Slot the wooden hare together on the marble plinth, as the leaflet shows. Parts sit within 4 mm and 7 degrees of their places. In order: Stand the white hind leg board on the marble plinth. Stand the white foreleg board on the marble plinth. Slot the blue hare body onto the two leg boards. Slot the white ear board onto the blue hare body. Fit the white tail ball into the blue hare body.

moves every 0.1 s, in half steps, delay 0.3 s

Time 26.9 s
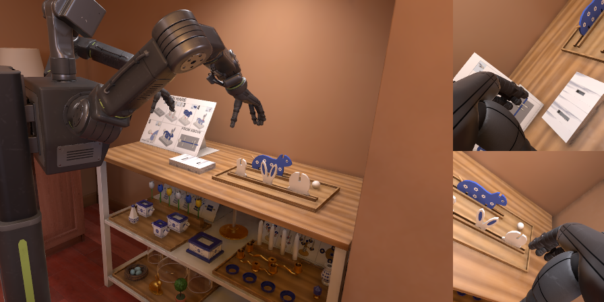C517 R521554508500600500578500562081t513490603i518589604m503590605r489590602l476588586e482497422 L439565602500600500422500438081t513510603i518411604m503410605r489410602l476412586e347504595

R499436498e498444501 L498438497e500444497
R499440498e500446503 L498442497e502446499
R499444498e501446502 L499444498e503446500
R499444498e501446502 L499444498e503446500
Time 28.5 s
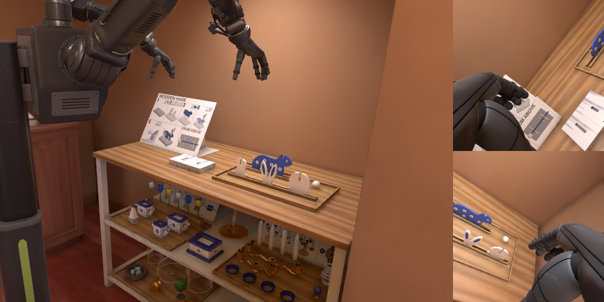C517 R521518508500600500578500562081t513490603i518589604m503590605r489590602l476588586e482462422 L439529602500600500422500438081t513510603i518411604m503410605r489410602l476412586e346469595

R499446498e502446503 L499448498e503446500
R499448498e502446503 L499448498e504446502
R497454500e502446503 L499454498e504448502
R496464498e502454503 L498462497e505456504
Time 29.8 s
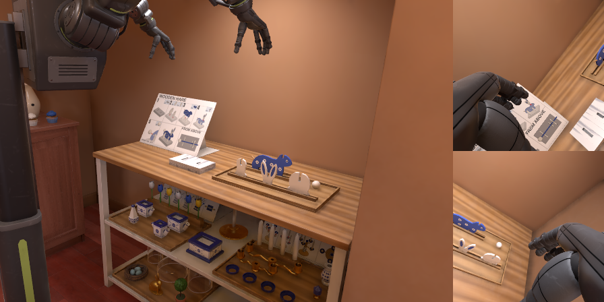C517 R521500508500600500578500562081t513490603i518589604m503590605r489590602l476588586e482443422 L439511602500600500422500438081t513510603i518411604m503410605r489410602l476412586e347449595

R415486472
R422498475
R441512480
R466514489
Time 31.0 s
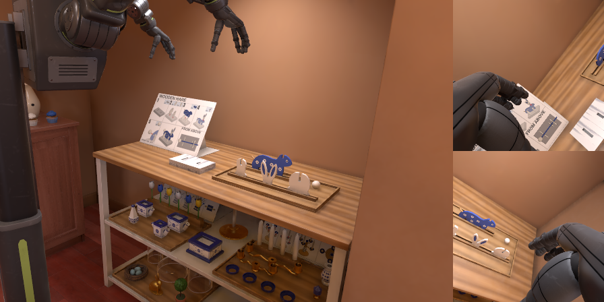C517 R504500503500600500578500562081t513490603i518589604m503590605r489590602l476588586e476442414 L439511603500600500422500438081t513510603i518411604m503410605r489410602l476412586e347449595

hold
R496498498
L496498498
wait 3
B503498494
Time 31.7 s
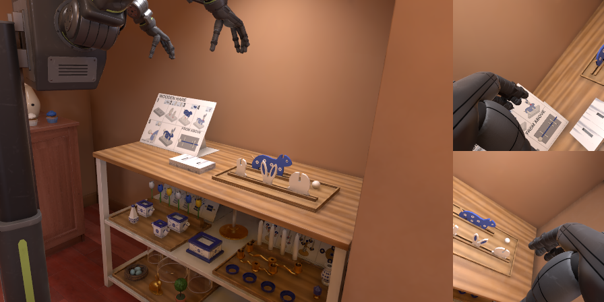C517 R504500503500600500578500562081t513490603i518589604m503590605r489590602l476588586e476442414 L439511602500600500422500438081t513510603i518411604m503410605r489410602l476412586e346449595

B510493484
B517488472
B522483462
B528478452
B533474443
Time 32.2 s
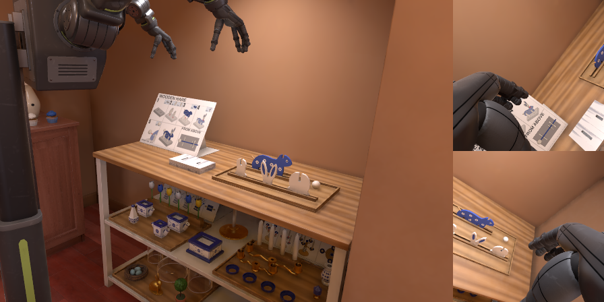C517 R505499501500600500580500560081t513490603i518589604m503590605r489590602l476588586e477442412 L442510601500600500420500440081t513510603i518411604m503410605r489410602l476412586e351449596

B537471435
B540468429
B542465425
B543464423
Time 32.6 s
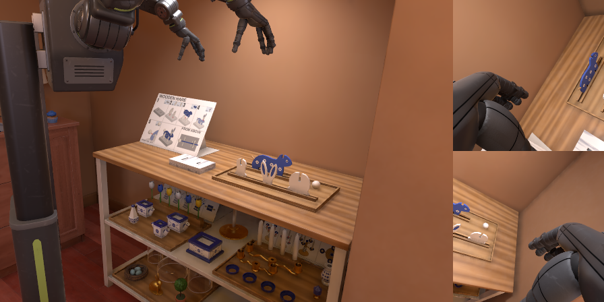C517 R523500483500600500587500548081t513490603i518589604m503590605r489590602l476588586e482442399 L475511591500600500412500452081t513510603i518411604m503410605r489410602l476412586e383449598

B543464422
B543465423
B542466426
B539468431
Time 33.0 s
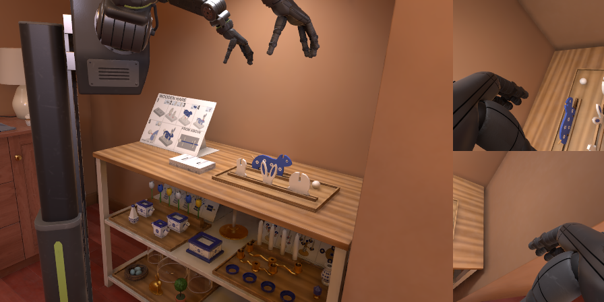C517 R544500450500600500596500528081t513490603i518589604m503590605r489590602l476588586e484442377 L521511567500600500404500472081t513510603i518411604m503410605r489410602l476412586e432449594

B536471437
B532475444
B527480453
B521484463
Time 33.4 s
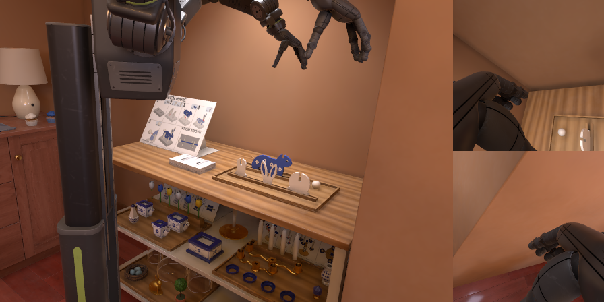C517 R557500408500600500600500503081t513490603i518589604m503590605r489590602l476588586e481442351 L564511527499600500400499497081t513510603i518411604m503410605r489410602l476412586e489449574

B515489474
B508494486
hold
hold
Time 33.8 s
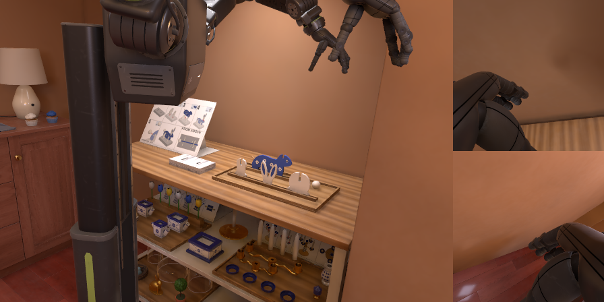C517 R560500386500600500600500491081t513490603i518589604m503590605r489590602l476588586e478442342 L581511503500600500400499509081t513510603i518411604m503410605r489410602l476412586e509449563

L495498505
hold
hold
hold
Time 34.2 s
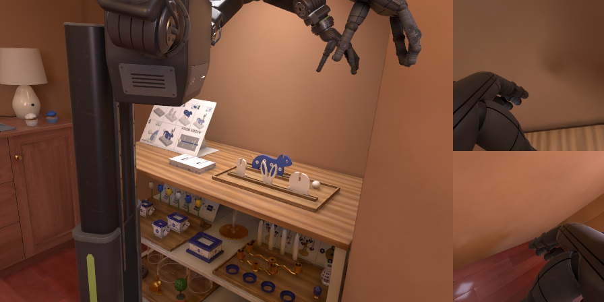C517 R559500383500600500599500488081t513490603i518589604m503590605r489590602l476588586e477442340 L584510499500600500401500512081t513510603i518411604m503410605r489410602l476412586e513449560

hold
hold
hold
hold
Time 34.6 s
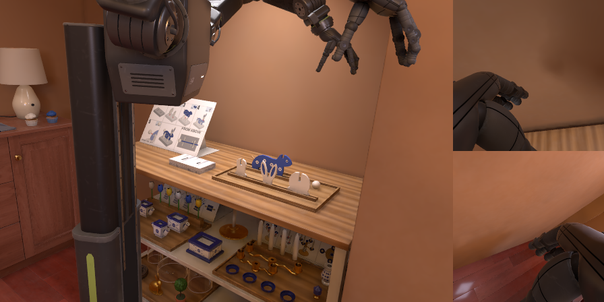C517 R560500383500600500599500488081t513490603i518589604m503590605r489590602l476588586e477442340 L584511499500600500401500512081t513510603i518411604m503410605r489410602l476412586e514449559

hold
hold
hold
Lr500501500
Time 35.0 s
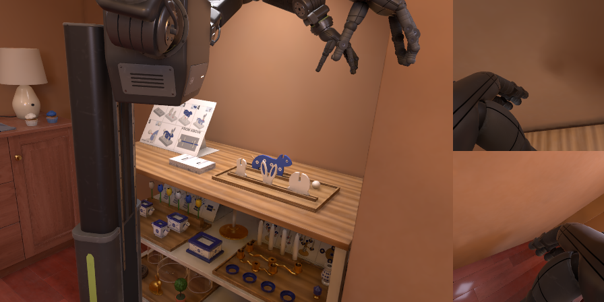C517 R560500383500600500599500488081t513490603i518589604m503590605r489590602l476588586e477442340 L584510500500600500401500512081t513510603i518411604m503410605r489410602l476412586e513449560

Li501500500r500515501l500505502
Li502500500m501500500r500540492l503528506
Lm502500500r502552467l506550491
Lr502537454l506547467
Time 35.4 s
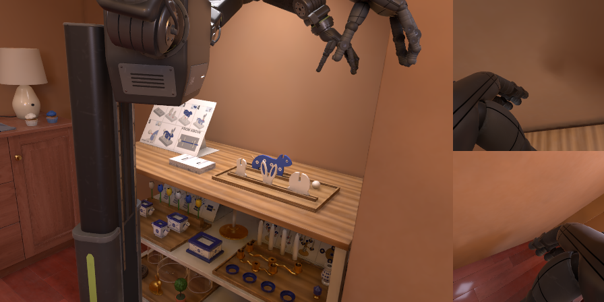C517 R560500383500600500599500488081t513490603i518589604m503590605r489590602l476588586e477442340 L584511499500600500401500512081t513510603i518411604m503410605r489410602l476412586e513449559

Ll502526462
Ll501504475
Ll501499492
Lr500500499 E501500
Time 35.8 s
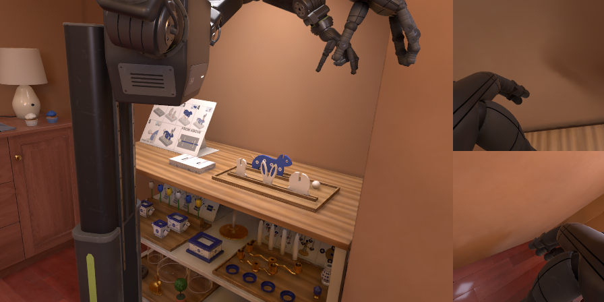C517 R560500383500600500599500488081t513490603i518589604m503590605r489590602l476588586e477442340 L584511499500600500401500512081t513510603i520411604m505411605r491465572l481463577e513449560

Ll501500498 E514503
E539509
Ll500500499 E572517
Ll500500499 E603524
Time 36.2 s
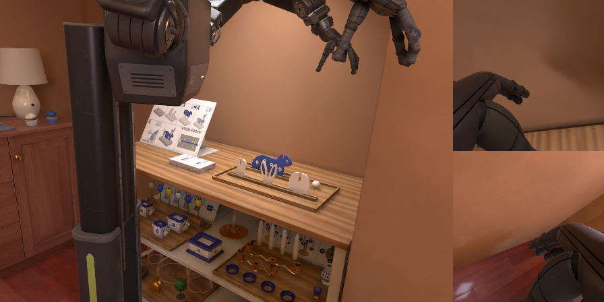C517 R560500383500600500599500488081t513490603i518589604m503590605r489590602l476588586e477442340 L584511499500600500401500512081t513511603i520411604m505411605r491466556l482468552e513449559

E628530
Ll500499499 E642533
E645533
E636531
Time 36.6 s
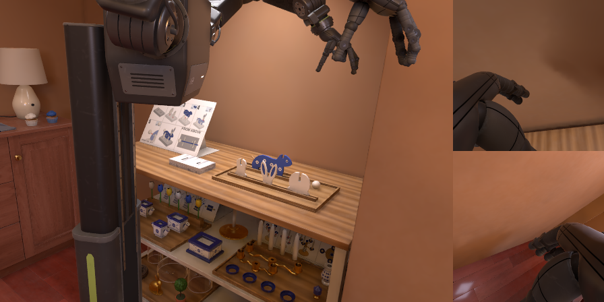C517 R560500383500600500599500488081t513490603i518589604m503590605r489590602l476588586e477442340 L584511499500600500401500512081t513511603i520411604m505411605r491466556l482468551e513449559

E615526
E584520
E549512
hold
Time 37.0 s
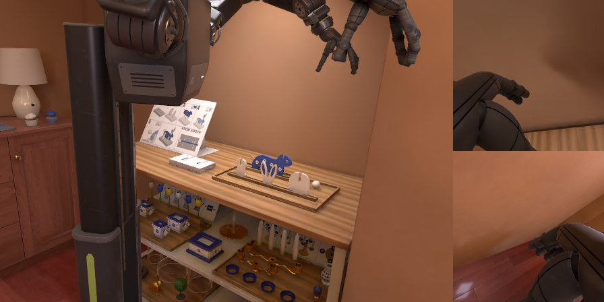C517 R560500383500600500599500488081t513490603i518589604m503590605r489590602l476588586e477442340 L584511499500600500401500512081t513511603i520411604m505411605r491466556l482467550e513449559

hold
hold
hold
hold
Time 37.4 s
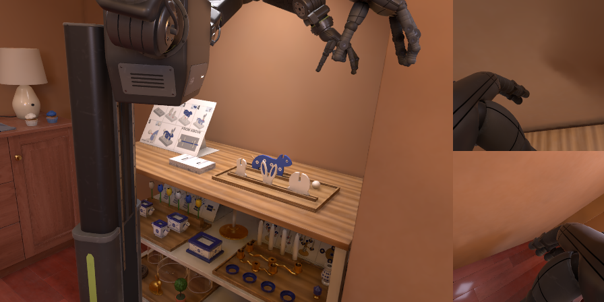C517 R560500383500600500599500488081t513490603i518589604m503590605r489590602l476588586e477442340 L584511499500600500401500512081t513511603i520411604m505411605r491466556l482467550e513449559

hold
L498512515498494499500t500497501i500506501m500503500
L501528533495488497500t500491501i500512501m500509500
L503546553493482496500t500488501i500514501m500512500
L503560570490476495500t500488500i500512500m500512500
L502574580488470495500t500489500i500511500m500512500
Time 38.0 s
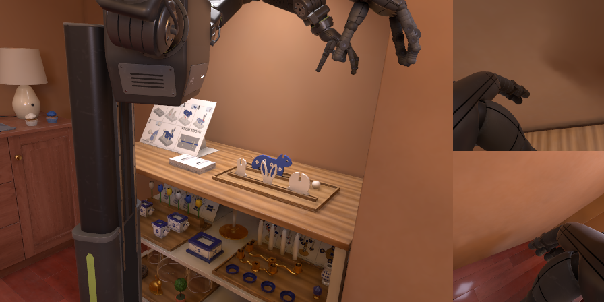C517 R560500383500600500599500488081t513490603i518589604m503590605r489590602l476588586e477442340 L584511500500600500401500511081t513510603i520413605m505411605r491466556l482467550e513450560

L498584586486468494500t500488500i500511500m500512500
L494590587486466494500t500486500i500511500m500512500
L488594589485466492500t500488500m500512500
L483596586487464491500t500491500i500506500m500505500
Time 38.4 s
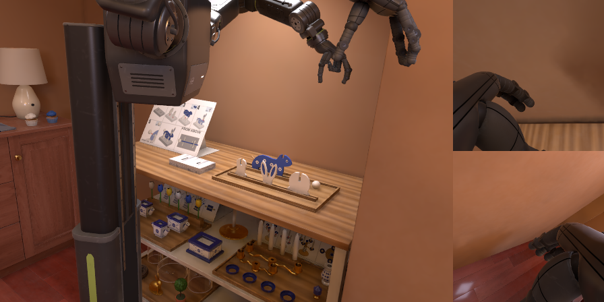C517 R560500383500600500599500488081t513490603i518589604m503590605r489590602l476588586e477442340 L585522512503600493400503496051t513494605i520432606m505428605r491466556l482467550e509462569

L478598583487464491500t500497500i500504500m500505500
L473600579486464494500i500501500m500501500e419700521
L467602574486464494500t501492498i500505499m500506499r500500499e407702502
L460606572486464494500t500498500i500501500m500502500e403672482
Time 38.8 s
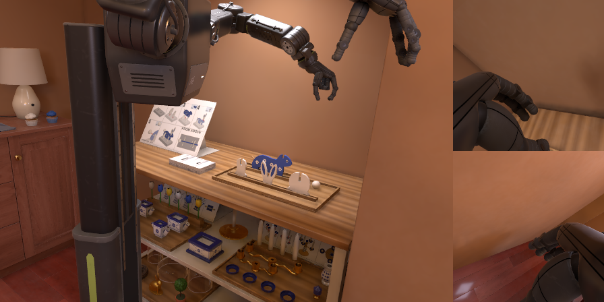C517 R560500383500600500599500488081t513490603i518589604m503590605r489590602l476588586e477442340 L585535524508599486402505479028t513481605i520441606m505440605r491466556l482467550e503477576

L455608569488464493500t500492498i500504499m500504499e402634472
L450608564488464493500t499502500i500498500m500499500e407606466
L449610561488462493500e412590461
L451612554488462493500t500504501
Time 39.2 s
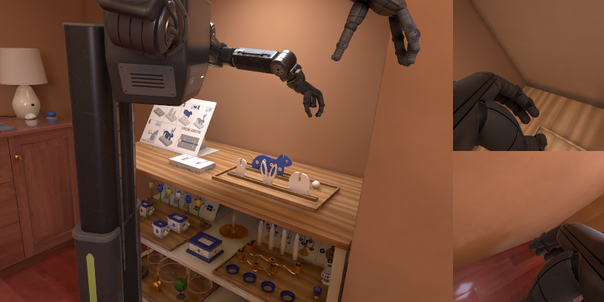C517 R560500383500600500599500488081t513490603i518589604m503590605r489590602l476588586e477442340 L581552536515597480409506460019t513476604i520445605m505444605r491466555l482467550e489508578

L453614547488464493500
L459616537486464494500
L465616529486466494500
L474608518488468493500
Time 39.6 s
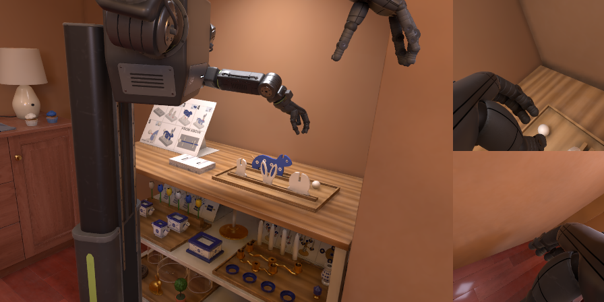C517 R560500383500600500599500488081t513490603i518589604m503590605r489590602l476588586e477442340 L574570547524594476419505441021t512477604i520443605m505444605r491466555l482467550e474525572

L486598508490472495500e484568438
L496580499493478496500
L505560494493484498500
L505536494495490497500
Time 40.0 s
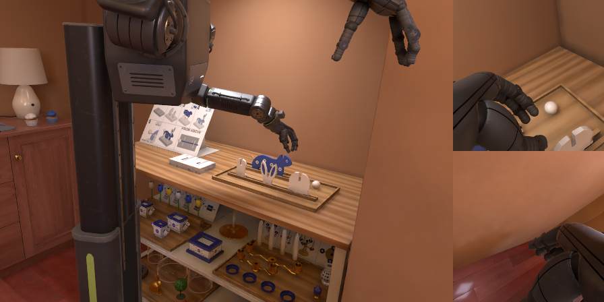C517 R560500383500600500599500488081t513490603i518589604m503590605r489590602l476588586e477442340 L568589552532591474432502426022t513478604i520443605m505443605r491466555l482467550e465538562

L503516495498494499500
hold
hold
hold
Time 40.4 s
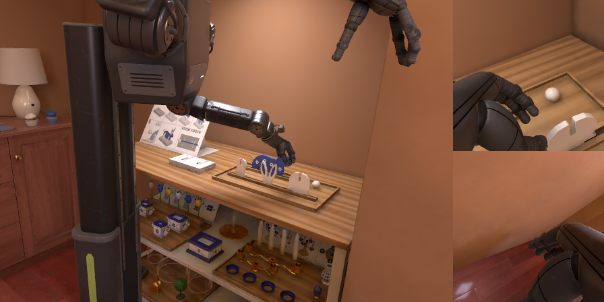C517 R560500383500600500599500488081t513490603i518589604m503590605r489590602l476588586e477442340 L569601552536589473441500420022t513478604i520443605m505443605r491466555l482467550e465546554

hold
hold
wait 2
L498498501
hold
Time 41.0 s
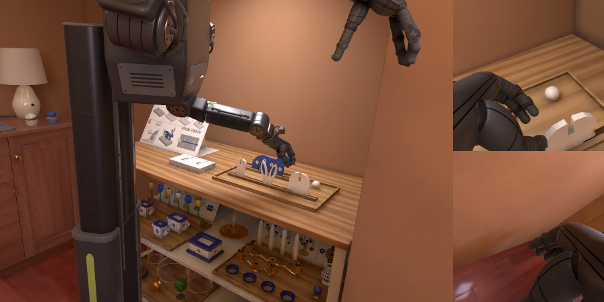C517 R560500383500600500599500488081t513490603i518589604m503590605r489590602l476588586e477442340 L569601552537589474442500419022t513478604i520443605m505443605r491466555l482467550e465547553

hold
L507512496
L514528492
L521542488
L523550485t500497500i500502500m500502500
L519546486t500495500i500504500m500504500
L513538488t500495500i500504500m500504500
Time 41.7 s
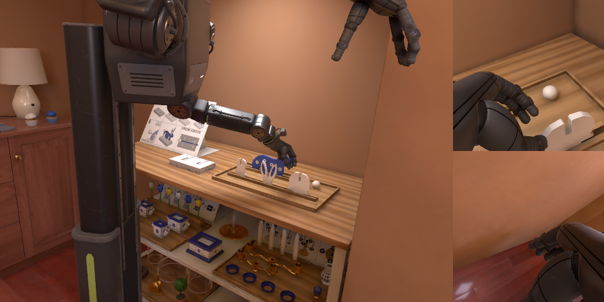C517 R560500383500600500599500488081t513490603i518589604m503590605r489590602l476588586e477442340 L570604551537589473442500419022t513478604i520443605m505443605r491466555l482467550e466548552

L506522492t500496500i500505500m500504500
L503510495t500496500i500505500m500504500
L500504500t500496500i500505500m500504500
Lt500496500i500505500m500505500
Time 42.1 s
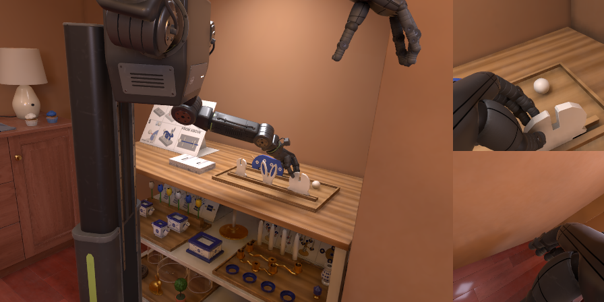C517 R560500383500600500599500488081t513490603i518589604m503590605r489590602l476588586e477442340 L574611549537589473442500419014t513473604i520447605m505447605r491466555l482467550e471552548

Lt500496500i500505500m500505500
Lt500499500i500501500m500501500
Lt500492497i499503498m500502498
Lt501485494i499506497m500505497r500500498l500500498
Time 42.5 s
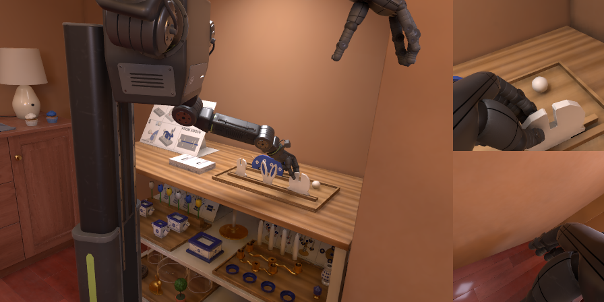C517 R560500383500600500599500488081t513490603i518589604m503590605r489590602l476588586e477442340 L574612549537589474442500419006t513470605i520452606m505452605r491466555l482467550e471553547

L498488499t502481492i498509496m499507496l501500498
L498466499t502483493m499508496r500500497
L498436499500496500500l501499498e492482523
L498408499500490500500r500500498e493480525
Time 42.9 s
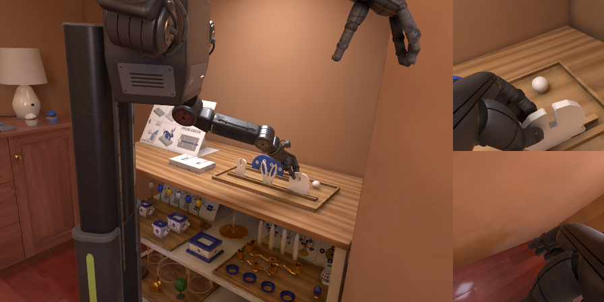C517 R560500383500600500599500488081t513490603i518589604m503590605r489590602l476588586e477442340 L574612549537589474442500419003t513468604i520453605m506452605r491466554l482467548e471553547

L493390504500482500500r500500498l500500498e489484520
L482382516500472500500e485488513
L462392534499466498500r500500498l500500498e474486510
L437414558499462498500
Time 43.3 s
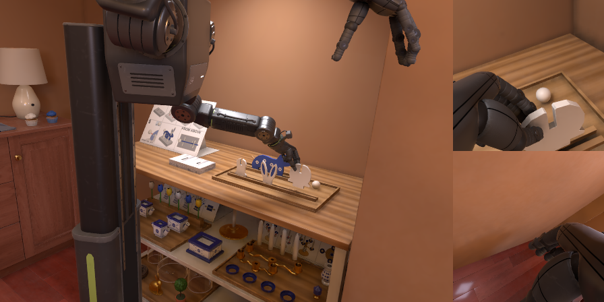C517 R560500383500600500599500488081t513490603i518589604m503590605r489590602l476588586e477442340 L574602549538589475444500417003t513468604i520453605m505452605r491466552l482466546e470551549

L418440578500460500500r500499498l500499498
L405462590500460500500
L398476594500460500500
L394486593500460500500r500499499l500499499e424480480
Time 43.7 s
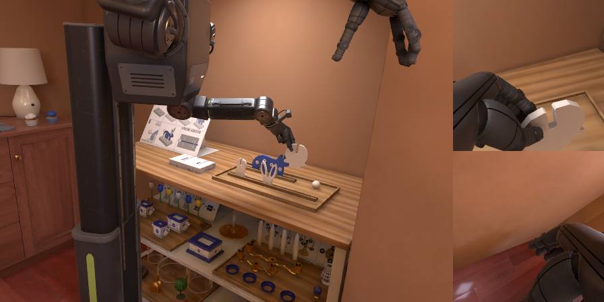C517 R560500383500600500599500488081t513490603i518589604m503590605r489590602l476588586e477442340 L568585555542589482461500408003t513468604i520453605m505452605r492466550l482466544e466549551

L391494592500460500500e425478478
L388498588501458502500e430480472
L385502585501458502500e434482467
L383504584501458502500r500499499e437484462
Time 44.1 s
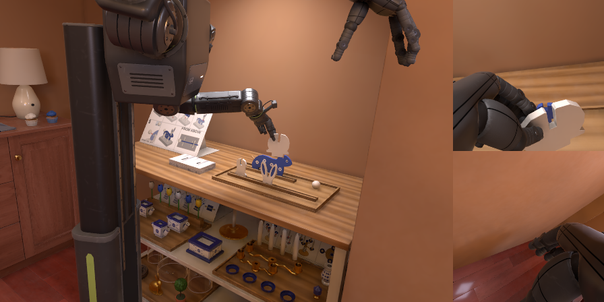C517 R560500383500600500599500488081t513490603i518589604m503590605r489590602l476588586e477442340 L552581571545589491482499402003t513468604i520453605m505452605r492465548l482465543e453546549

L380508580502458499500e441486461
L378510577502458499500e445486460
L377514571502460499500
L376514567501460502500
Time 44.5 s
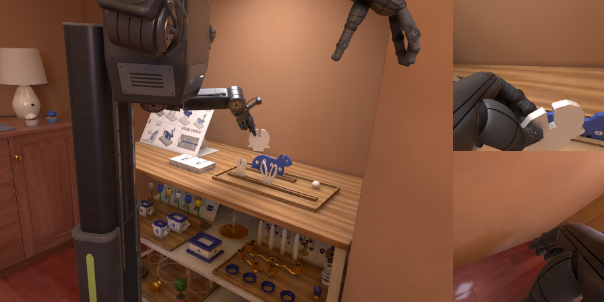C517 R560500383500600500599500488081t513490603i518589604m503590605r489590602l476588586e477442340 L534581585546589501505499400003t513468604i520453605m505452605r492464547l481465543e442542545

L373518564501460502500
L372520560501458502500
L370524556500458500500
L371526552500458500500
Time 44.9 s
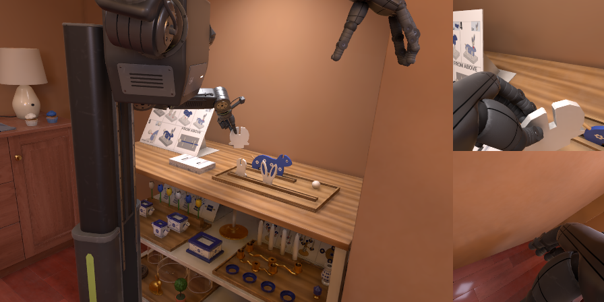C517 R560500383500600500599500488081t513490603i518589604m503590605r489590602l476588586e477442340 L514583598544589512528499404003t513468604i520453605m505452605r492464547l481465543e433540538

L370528548500460500500
L370532546501460502500e487500468
L368536542501460502500e490500474
L372542539501458502500e494504479
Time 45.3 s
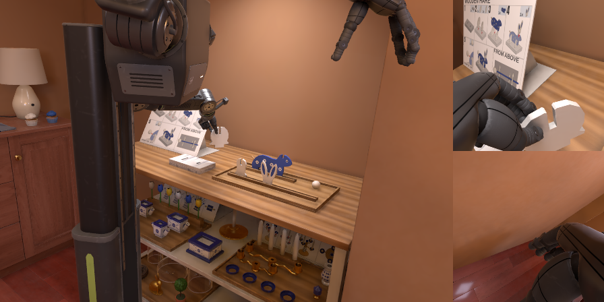C517 R560500383500600500599500488081t513490603i518589604m503590605r489590602l476588586e477442340 L490588608540589522551498414003t513468604i520453605m505452605r492464547l482465543e428540529

L378546533500460500500e501510483
L391552527500464500500e507514490
L414554520500470500500
L442550515501476502500
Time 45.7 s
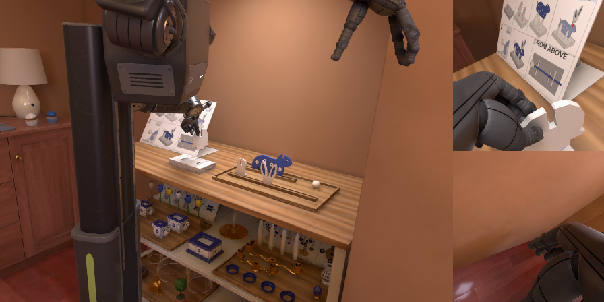C517 R559500383500600500599500488081t513490603i518589604m503590605r489590602l476588586e477442340 L472593615535589530567499426003t513468604i520453605m505452605r492464547l482465543e426540526

L467540507501482502500
L484524503
hold
hold
